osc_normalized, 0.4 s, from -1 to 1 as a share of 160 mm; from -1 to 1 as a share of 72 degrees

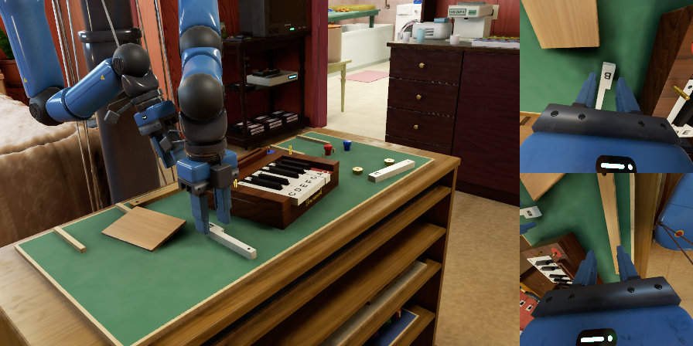R 414 16 81, 31 22 -93, -88 -30 -36, 38. L 645 15 41, 0 0 -100, -31 95 0, 37. Base. Camera 1330 -205 423, -84 39 -38, 44 90 -5

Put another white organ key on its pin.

[0.000, 0.000, 0.000, 0.000, 0.000, 0.000, 0.20, 0.000, 0.004, -0.036, -0.002, -0.002, 0.000, 0.22, 0.000, 0.000, 0.000]
